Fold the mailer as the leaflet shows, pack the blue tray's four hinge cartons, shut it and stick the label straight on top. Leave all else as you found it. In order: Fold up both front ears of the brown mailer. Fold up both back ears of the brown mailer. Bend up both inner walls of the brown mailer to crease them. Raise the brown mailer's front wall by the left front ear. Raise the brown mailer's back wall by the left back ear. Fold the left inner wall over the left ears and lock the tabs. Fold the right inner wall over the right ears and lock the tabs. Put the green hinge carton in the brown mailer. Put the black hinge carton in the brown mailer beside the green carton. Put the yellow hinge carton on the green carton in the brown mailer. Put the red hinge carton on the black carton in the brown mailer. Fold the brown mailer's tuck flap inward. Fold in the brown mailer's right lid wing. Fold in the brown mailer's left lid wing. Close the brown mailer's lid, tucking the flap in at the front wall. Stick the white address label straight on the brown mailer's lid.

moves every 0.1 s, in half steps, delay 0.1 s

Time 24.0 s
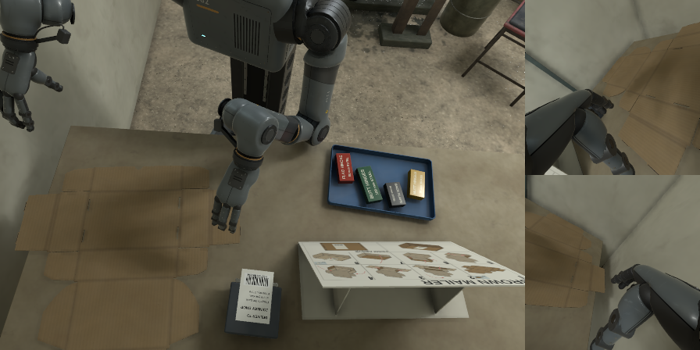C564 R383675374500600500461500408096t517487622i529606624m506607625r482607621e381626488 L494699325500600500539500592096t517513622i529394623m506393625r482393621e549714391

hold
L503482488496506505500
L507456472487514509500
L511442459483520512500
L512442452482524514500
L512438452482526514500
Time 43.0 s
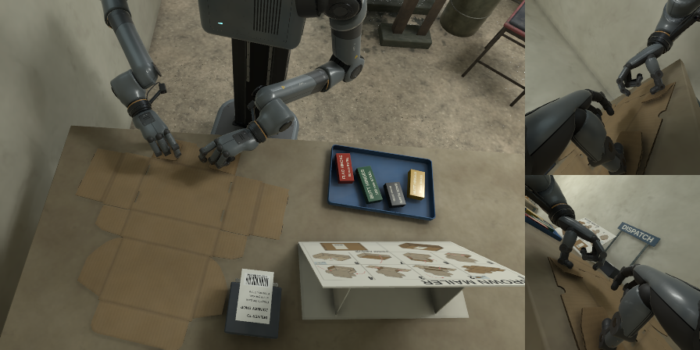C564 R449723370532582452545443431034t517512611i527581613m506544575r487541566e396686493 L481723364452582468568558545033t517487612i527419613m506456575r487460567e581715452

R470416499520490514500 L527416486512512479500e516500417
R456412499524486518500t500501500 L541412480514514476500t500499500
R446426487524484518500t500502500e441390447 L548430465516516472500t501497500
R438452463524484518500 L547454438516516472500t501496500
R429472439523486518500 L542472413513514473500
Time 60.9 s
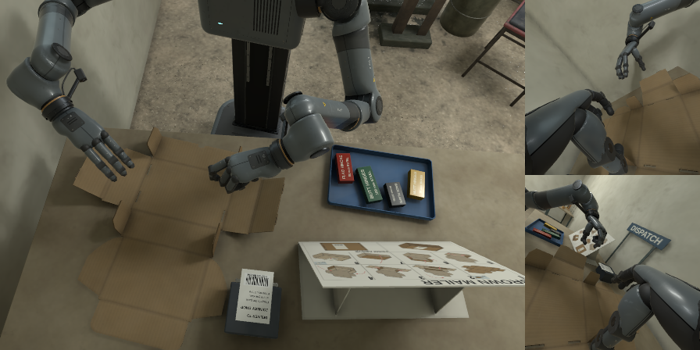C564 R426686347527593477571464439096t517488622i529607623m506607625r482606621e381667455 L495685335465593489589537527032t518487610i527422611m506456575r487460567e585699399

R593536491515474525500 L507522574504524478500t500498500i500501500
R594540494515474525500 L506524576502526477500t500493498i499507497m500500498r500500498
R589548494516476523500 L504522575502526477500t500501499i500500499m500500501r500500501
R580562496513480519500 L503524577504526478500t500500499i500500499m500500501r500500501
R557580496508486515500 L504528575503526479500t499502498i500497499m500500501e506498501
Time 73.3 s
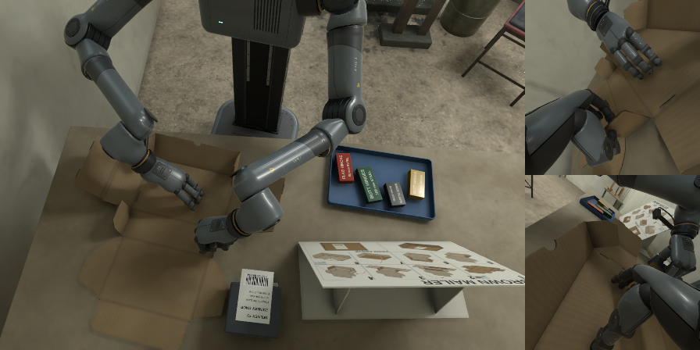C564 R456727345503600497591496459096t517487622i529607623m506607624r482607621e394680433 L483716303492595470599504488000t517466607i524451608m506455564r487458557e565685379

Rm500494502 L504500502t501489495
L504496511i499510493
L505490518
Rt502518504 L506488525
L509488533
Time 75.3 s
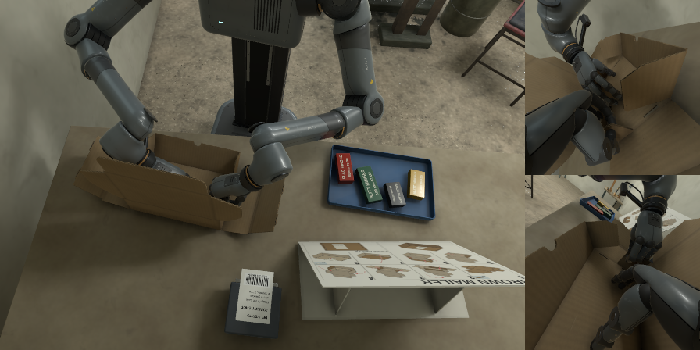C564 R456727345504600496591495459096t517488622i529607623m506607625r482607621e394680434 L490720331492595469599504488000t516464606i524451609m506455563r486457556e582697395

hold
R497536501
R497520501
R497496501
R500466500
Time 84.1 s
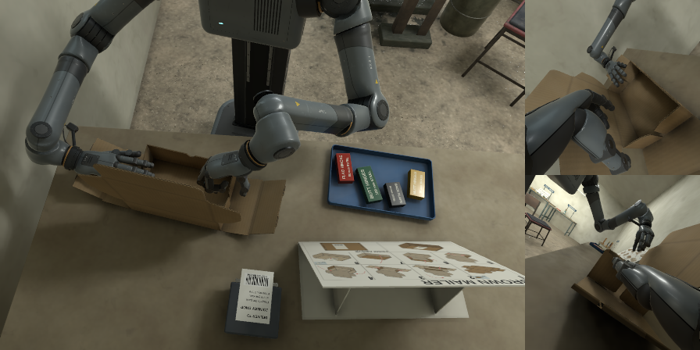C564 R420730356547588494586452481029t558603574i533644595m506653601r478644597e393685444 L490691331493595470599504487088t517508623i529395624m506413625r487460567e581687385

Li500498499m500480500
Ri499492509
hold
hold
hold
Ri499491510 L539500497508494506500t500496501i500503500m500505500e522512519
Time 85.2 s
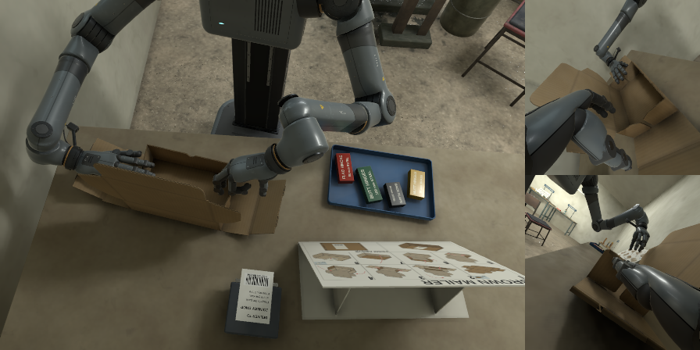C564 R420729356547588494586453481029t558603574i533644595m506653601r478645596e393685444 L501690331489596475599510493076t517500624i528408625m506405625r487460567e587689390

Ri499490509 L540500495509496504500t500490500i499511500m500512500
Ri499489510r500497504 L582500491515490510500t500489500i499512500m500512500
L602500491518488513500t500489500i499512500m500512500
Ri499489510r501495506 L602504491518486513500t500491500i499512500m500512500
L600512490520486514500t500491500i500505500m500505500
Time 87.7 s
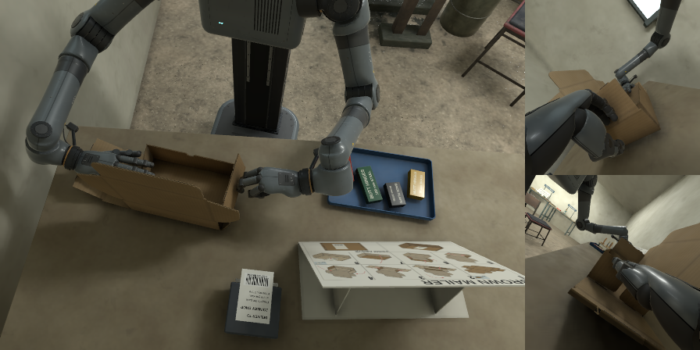C564 R420730356547588493586452481029t558603574i534644595m506653601r478644597e393685444 L505708340440580499580560496039t516480624i526427624m506423624r487460567e584708414

Ri499491509r500497503 L450506498487514509500t501503500i501493500m500501500
L452508495483512498500t501507500i501489500m500497500
Ri499491509r501494507 L454514494480508490500i501487500
Ri499492508r501496505 L461512494483504485500t500504500i501488500
Ri499492508r501493508 L474508494485502484500
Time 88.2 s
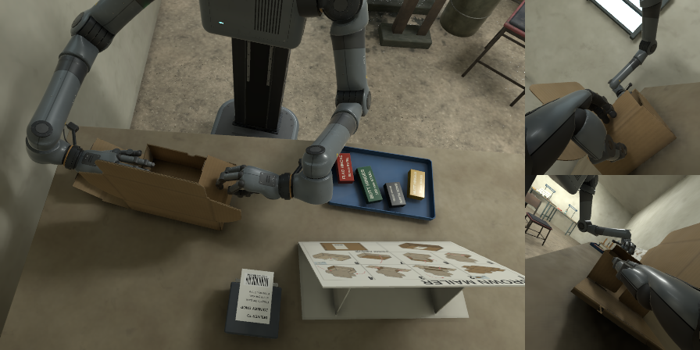C564 R420729356547588493586452482028t558603574i533642597m506653601r478645597e393685444 L493709339437578494577560479054t517488624i527415624m506419624r487460567e579707409

Rr500497503 L487504494492500489500i500498500
Rr501494506 Li500501500
Ri499492508r500497502 Li500503501
Rr500498501 Li500504501m500499501
Rr500499500 Li499505501
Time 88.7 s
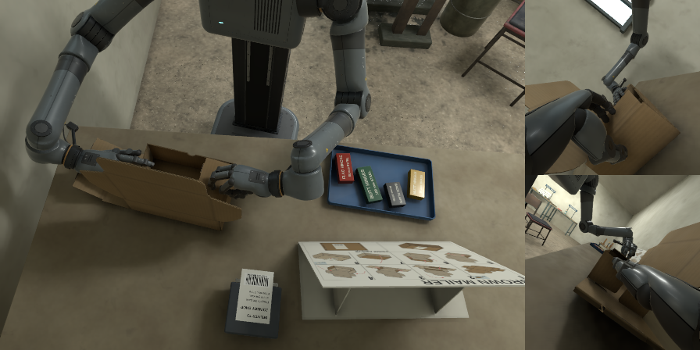C564 R420729356547588493586452482028t558603574i533641598m506653601r478643599e393685445 L491709339442581490580555475057t517488624i527411624m506418624r487460567e579707408

Rr500498500 Li499506500
Rr500498500 Li499507500
Rr500498500 L497504496497500496500i499508500
Ri499492509r500497501 L491502496493500492500i499507500m500501499
Rr500497502 L486502498489500486500t500497500i500504500m500504499
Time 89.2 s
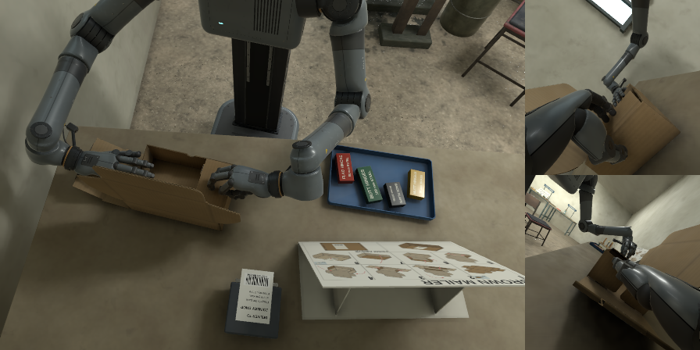C564 R419730356547588494586452481028t558603574i533642597m506653601r478643597e393685444 L490710338442581490580554475056t517488624i527415625m506417625r487460567e579707408

Ri499492508r500498501 L487504500488496479500t499500500i500501500m500501500
Ri499492509r500499502 L488508503488492474500t500493500i500502500m500504500r500500499
Rr500500501 L487510505491492473500t501486498i500506499m500506499r500500497
L488510506491492472500t501488499
Rr500498503 L491510505490492471500t500498500i500501500m500501500r500500497
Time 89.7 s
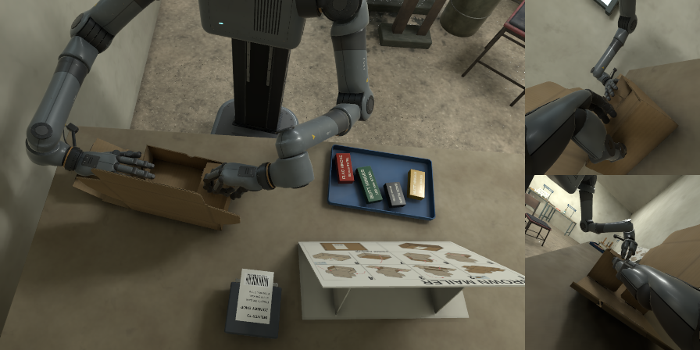C564 R420730356547588494586453480029t558603574i533644595m506653601r478644595e393685444 L488712339462590479591533475043t517481623i527420624m506423624r487460565e580704404

L493512505488490470500t501497500i500504500m500502500r500499498
L493514505488490470500t501496499m500502500e492496489
Rr501497504 L494514504488490470500
Ri499491510 L494516504489488468500t501495500i500504500m500502500
Rr501497505 L496516505487486467500t501495500m500502500
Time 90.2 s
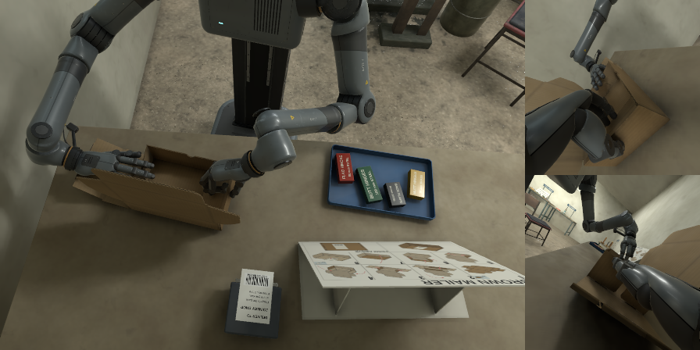C564 R420730356547588494586453480029t558603574i533644595m506653601r478644595e393685444 L488714339490594466598504482038t516480623i526424624m506427624r487459562e579702400

L496516505487486467500
L496516505490486466500t501494499i500502500m500502500
L496516505491488467500t501493499i500503500m500503500
Rr501496506 L494514504492488470500t502492499i500504500m500503500r500500498
Rr501495506 L494514504493488472500m500503500r500500497
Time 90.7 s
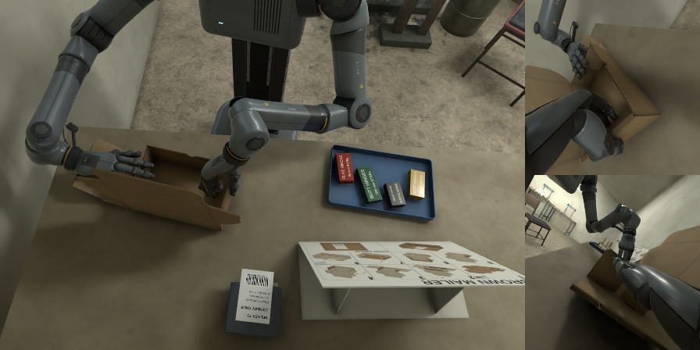C564 R420730356547588494586453481029t558603574i533643596m506653601r478645595e393685444 L489717340522588457596474496032t515477623i526428624m506430624r487459562e573699394

L495514502495488473500t503490499i500502500m500503500
Rr501495506 L491516496493488472500t503488498i500502500m500503499
Ri499492508r501495506 L491516491492488474500t504487498
L494514490496492480500t504484497r500500501
Ri499492507 L497514492499494488500t503481496m500504500
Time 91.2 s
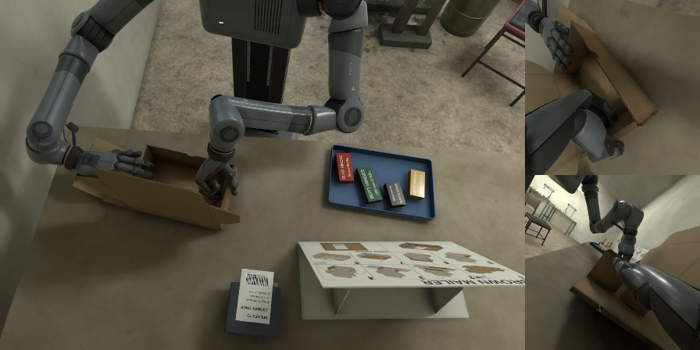C564 R420729356547588493586453481028t558603574i533642597m506653601r478645596e393685444 L489718339543578455589455507035t516481623i526429624m506430623r487459559e567696389

Rr501496505 Lt502479496i500504499
L500514496t502478496i500505499m500505500
Ri499493507r501495506
Ri499493506r501493507 L500514496t503477495i500506499m500507500r500499499
Ri499494506r501493508 L501514494
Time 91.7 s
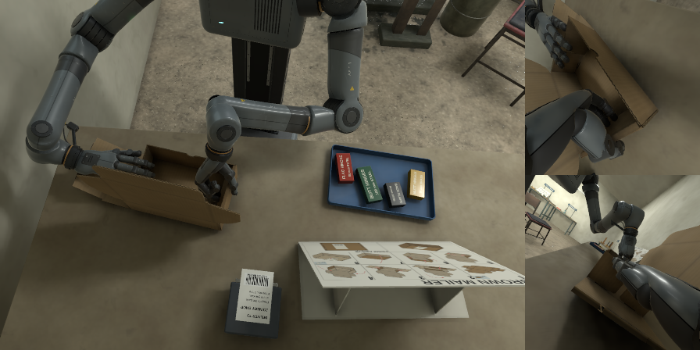C564 R420729356547588493586453481027t558603574i533640599m506653601r478646595e393685444 L489718339544577455588454508035t516480623i526428624m506429623r487459560e566696389

Ri499494506r501494506 Lt503476494i499508498m500508499
Ri499495506r501496504 L501514494
Rr501496504 L503514495
Ri499494506 L501514494502496492500t503476495i499509499m500510499r500500499
Ri499494506 L501514494501498494500t503476494i499509498
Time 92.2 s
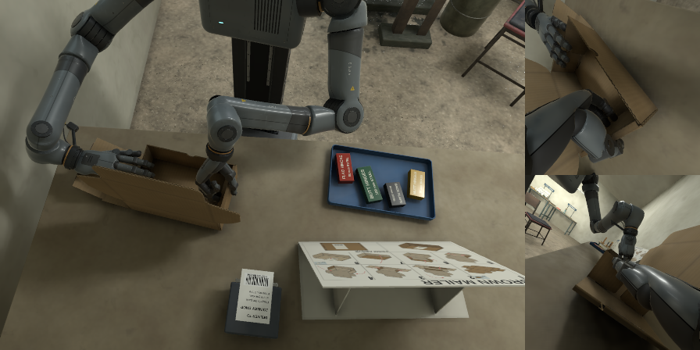C564 R420730356547588493586453481028t558603574i533642597m506653601r478643598e393685444 L489718339544577455588454508031t517476622i526429624m506429622r487458559e567696389

L500512496502498496500
Ri499494507 Lt503475494i499509498m500511498r500500499
Ri499494507 L498514495
Ri499494507r501497503 Lt502476493i500508498m500512496r500499499
Ri499495506 L495514496503498495500
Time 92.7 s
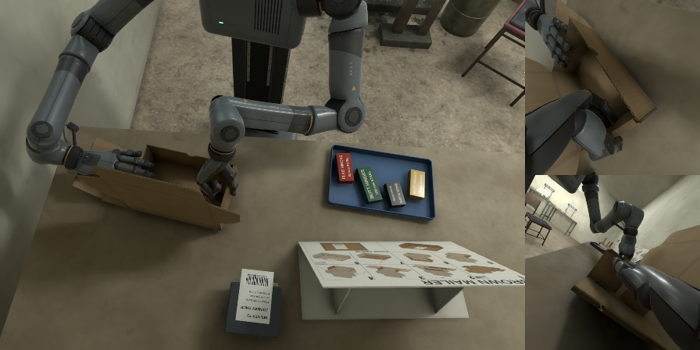C564 R420730356547588494586453481028t558603574i533642596m506653601r478643598e393685444 L490718339543578455589455508023t517472622i525433624m506431624r487458558e568696390

Ri499495506
Rr500499502 Li500507498m500512495r500500499
R497522505
hold
Ri499493508 Lt502481495i500505499m500510497
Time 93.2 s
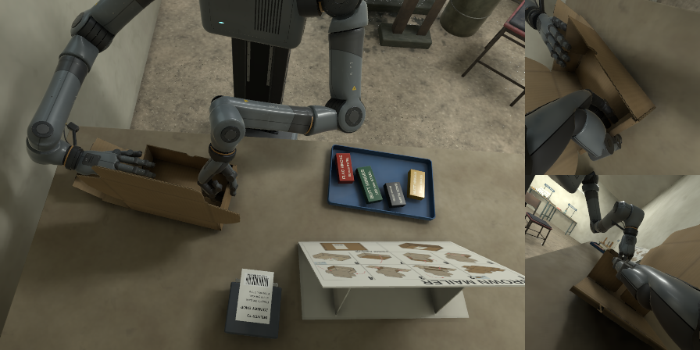C564 R420730356547588494586453481029t558603574i534644595m506653601r478645596e393685444 L491718339543578455589455507019t517469621i525435623m506433623r486457557e568696390

Rr501496505 L492512498505502504500t501492498i500502500m500504499
Ri499493508 L491510500506508516500t500501500i500499500m500499500
Ri499492509 L493508501508512524500i500498500
L495502502509514528500m500496501
L496498503509514528500i500499500
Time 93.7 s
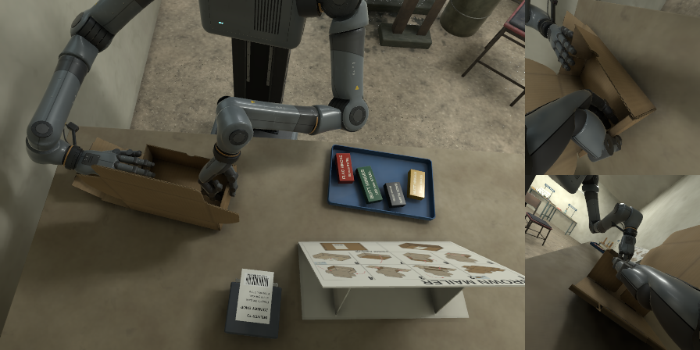C564 R420730356547588494586453481029t558603574i533644595m506653601r478645596e393685444 L489719339532584455594465501022t516472621i525435623m506434623r486457557e572698392

L496498503507512528500t501498500
L495500502504504511500t501498499i500499500m500498500
L492504503498494486500
Rr501496505 L489504504496488471500t502496499m500499500
R497524505 L489504504496486467500t502500501i500496502m500499502r500502505
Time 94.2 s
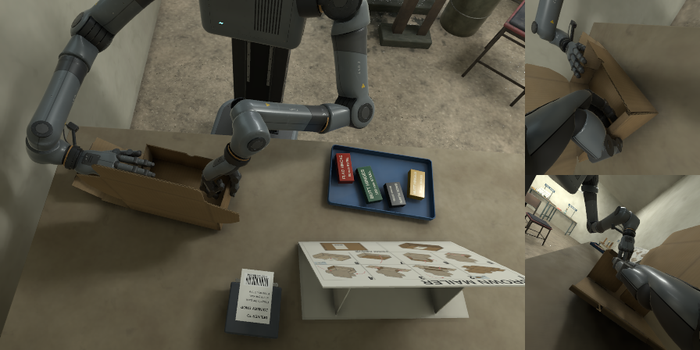C564 R420730356547588493586453481029t558603574i533644595m506653601r478645596e393685445 L489718340522587457596474496028t515475621i525433623m506430623r486457557e574699394

Rr501496505 L490506497493486468500t501503502i500500502m500502502r500503510
Rr501494506 L494510488491486469500t501503502m500503501
L494508488493488477500i500505500m500505500
Rr501495505 L495506491495492487500t500498500i499506500m500506500
L495504496499498493500t500498500i499506500m500505500
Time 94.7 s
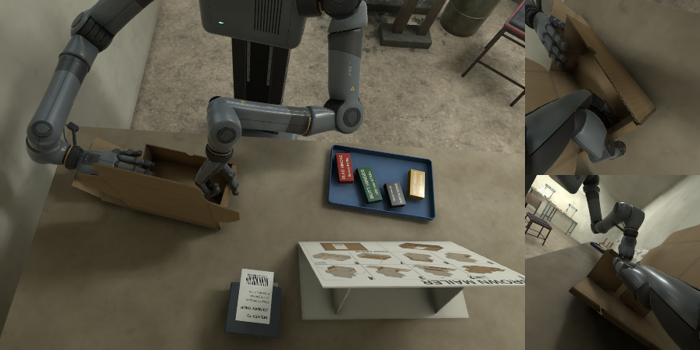C564 R420730356547588493586453482029t558603574i533644596m506653601r478643599e393685444 L489719339546577456588453508034t517483624i525433625m506433625r487460566e566696389

L499504497t500495500i500501500m500501500
Lt501482497i500505498m500506497r500499498
Rr501498503 L502504496t502470493i499511496m500511495r500500497
L502504496t503465490i499515495m500516493
Ri499492508r501498502 L500504496t503471492i499515495r500500497
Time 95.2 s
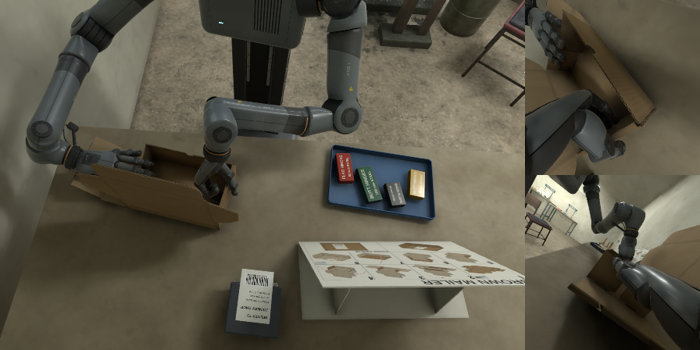C564 R420730357547588493586453482029t558603574i533644596m506653601r478644597e393685444 L489719339547576456587451509022t517475622i525438624m506435624r487460564e566695388

L497506496t502478494i499513495m500516493r500500497
Ri498491508 L498506495m500517493
L500506496500496496500t502480494r500500497
Ri498491509r501497504 L500506496499496497500
L500506496499498497500
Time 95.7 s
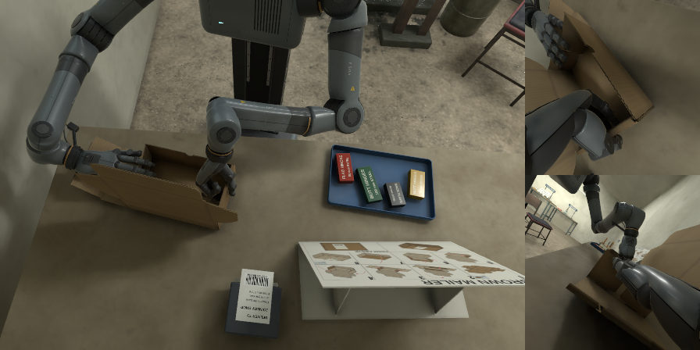C564 R420730357547588494586453482028t558603574i533641597m506653601r478644597e393685444 L490719339545577455588453507016t517470621i525440624m506436624r487460560e567696389

L500506496501498498500m500517492r500499498
Rr501497504
Rr501497504
Lt502483496i499513495r500499498
hold
Rr501496504
L500506496501498498500t501485497i499511496m500515493r500499500
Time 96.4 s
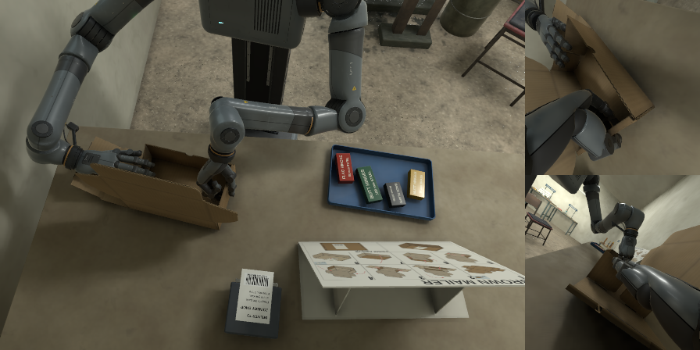C564 R420730357547588493586453482027t558603574i533641598m506653601r478645596e393685444 L490719339542579455589455506014t517469621i525440624m506437624r487458557e568696389

Rr501496504 L500504496504502506500t501487497i499510496r500499500
Ri499493508r501497504 L503504495506504512500t501488497m500514493
Rr501496504 L504504495505506513500t501489498i499508497m500512494
Ri499493508r501496504 L505504494505506513500t501488497i499510497m500513494
Ri499494507r501496505 L504502495506506516500
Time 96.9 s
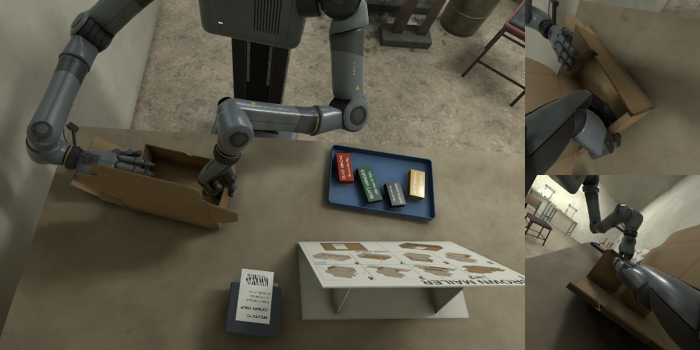C564 R420730356547588494586453482028t558603574i533642597m506653601r478644597e393685444 L490719339530585456594466499008t517467621i524443623m506441623r486457556e573698392

Ri499494507 L504502495506506516500t501489497i499510497m500512495
Ri499493508 L507502495506506516500t501488497
Ri499493508r501496505 L507502495506506516500t501487497i499510497m500511496
L507504495507506517500
L508504493507506517500
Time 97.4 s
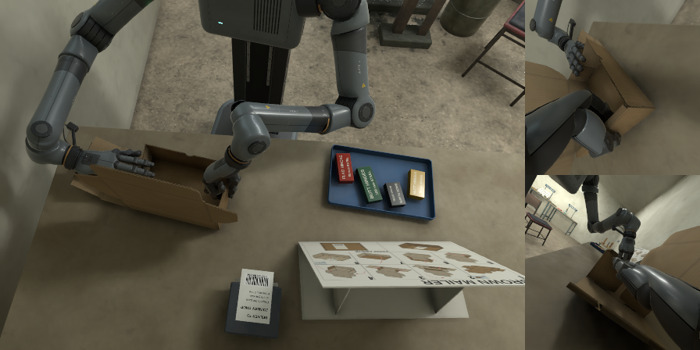C564 R420730356547588493586453482029t558603574i533644596m506653601r478645596e393685444 L490719339513590459598482491006t516466622i524445624m506444623r486457556e578700397

L508506493507508517500
L508508493509508518500t502489497e511512519
L508508493509506518500
L508510493509506518500
R499522506505498507500 L508512493509506518500
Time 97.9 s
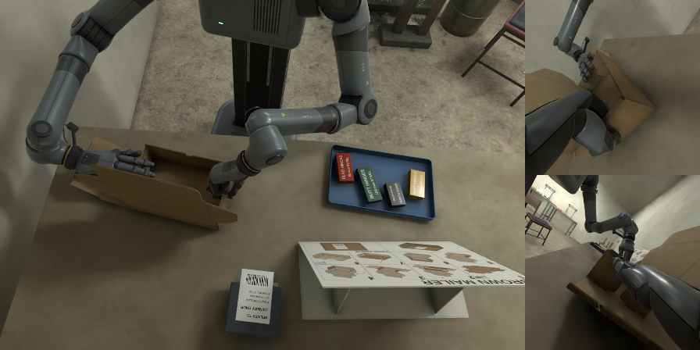C564 R420730356547588493586453482029t558603574i533644596m506653601r478645596e393685445 L490719339494594465599500483005t516465622i524445624m506444623r486457556e581702401

R499522506508498506500r501495505 L508518493507504512500
R500522509508496506500 L505524494506502505500
R500522509506496505500 L503528495506498492500
Rr501497504 L501532494501494479500
R499522506i498492508r501498503 L503532495500492478500t503486495i499508497m500507497
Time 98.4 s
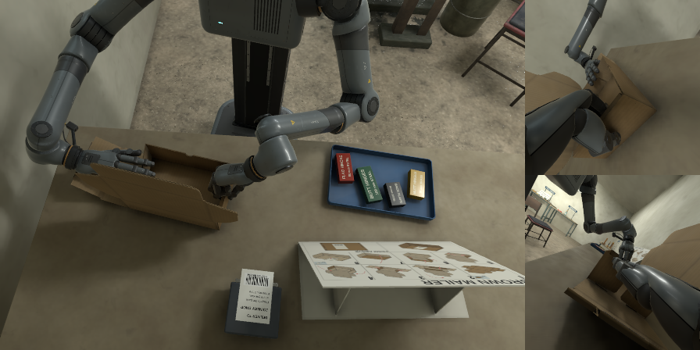C564 R420729357547588496586453481029t558603574i533644596m506653601r478642599e393685444 L490720339489594469598505481004t516465622i524445624m506444623r486457556e581702400

hold
Rr501497503
R500522504r501497503
Ri499493507r501498502
R498502504 L507526495
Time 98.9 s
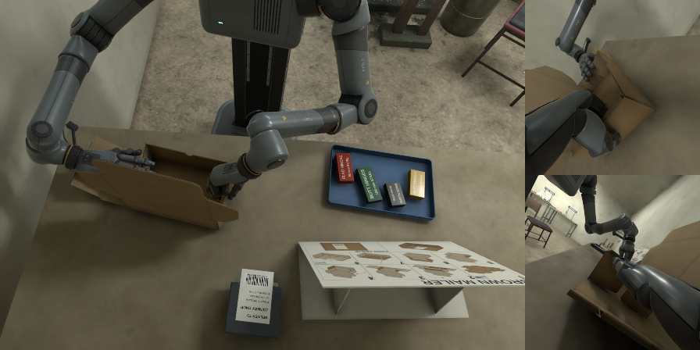C564 R420730358547588496586453481028t558603574i533642596m506653601r478643599e393685444 L490720339496594467599499484004t516466622i524446623m506445622r486457556e580701400

R498472504e484482510 L507520495
R496438503i499495505r501500501e477470516
R493408501499502506500i499500500r500502498
R479402501500510509500i500505495r500502497
R464406505501516512500i501506495r500503496
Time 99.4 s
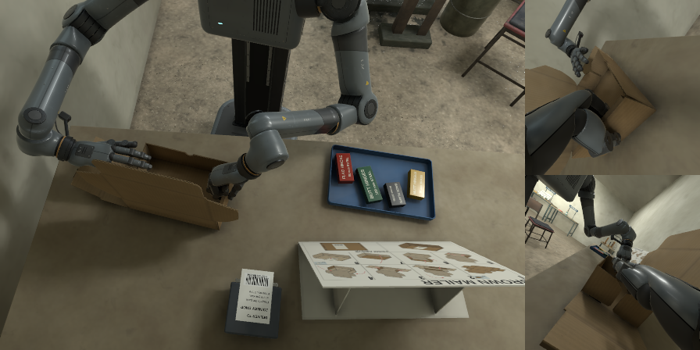C564 R419717359544590497588456480025t558603574i532636603m506653602r478643599e388680447 L490720339496595468599498484004t516466622i524446623m506445622r486457556e581701399

R453410506501522516500i501505495r500503496
R446414507502524519500r500503496e470438543
R443416508502526519500e474434545
R443418508502528519500e478432541
R462444504500520513500
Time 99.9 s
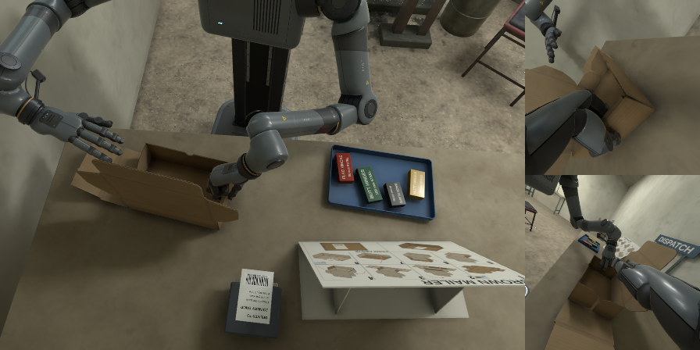C564 R404691362527596490587471460028t558603574i533642597m506653602r478642600e379661460 L490720339496595468599498484004t516466622i524446624m506445622r486457556e581701399

R485478499
hold
hold
hold
hold
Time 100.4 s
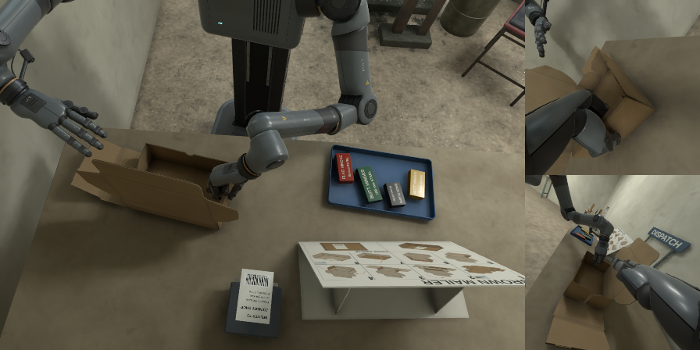C564 R401686362522597488585475454028t558603574i533642597m506653602r478642600e379659461 L490720339496595468599498484004t516466622i524446624m506445622r486457556e581701399

Rt501500500r500501498 L507520495
Rt514488507i499494507m500496504r500496504
Rt523462524i498487514m500485513r503468518
Rt509432541i497471523m500468520r507422509
Rt472411544i497470520m500465518r508406471
Rt445419529m500469511r505432451
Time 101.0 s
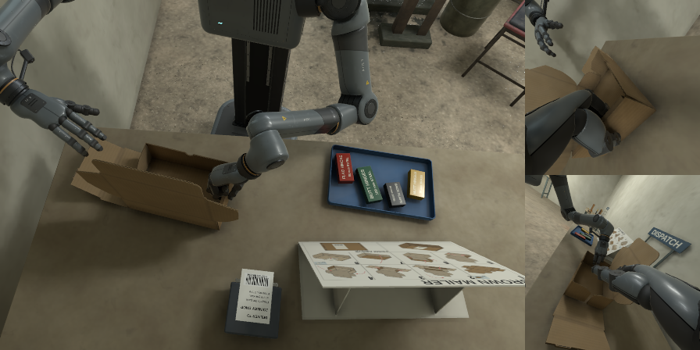C564 R401686362522597488585475455061t572543613i530617618m506624621r486566613e379659461 L490720339496595468599498484004t516466622i524446624m506445622r486457556e581701399

Rt451447510i499489505m500483504r501474455
Rt468474499
Rt485488497r500500492
R489504499502502501500t492502500i500497501m500495500 Lt504480492i499510496m500509496
R455510505505506507500t496510501i499491501m500490500 Lt504478491i499511495m500511495
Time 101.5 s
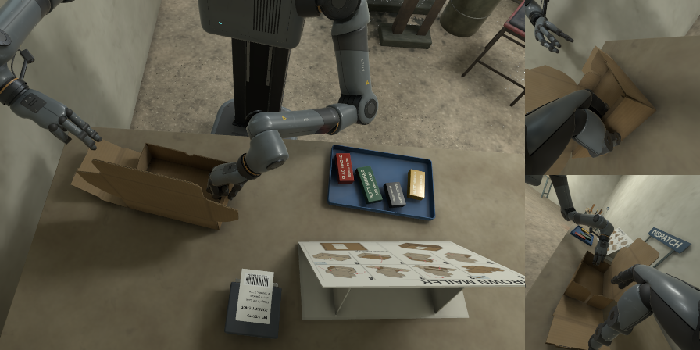C564 R400686362522597488585475454096t519490623i529604624m506607625r487540567e379659462 L490720339496595468599498484004t516466622i524446624m506445622r486457556e581701399

R435512511506508510500t498511501i499489501m500488500 Lt504477491
R456510508t499512500i499490500m500488500
Rt500509499i499492499m500488500
Rt500509500i499491500m500488500
R503500495t500511500i499490500m500488500
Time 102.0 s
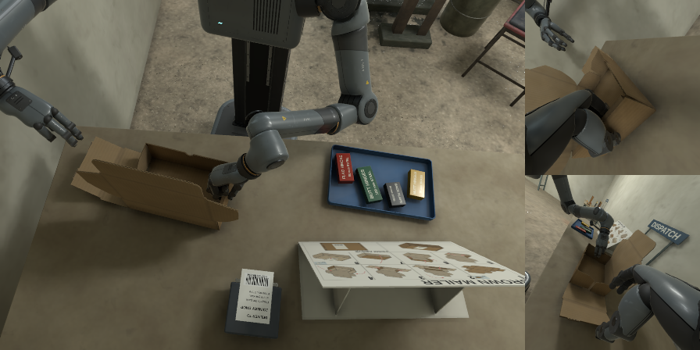C564 R391687364518598490584480450064t517507624i527588625m506588625r487540567e379658463 L490720339496595468599498484004t516466622i524446623m506445622r486457556e581701399

Rt500513500i499489500m500488500
Ri499490500m500488500
Rt500509500i499489500m500488500
R492508498502502501500t500508500i499494500m500495500
R464526505503506504500t500502500i499493500m500494500
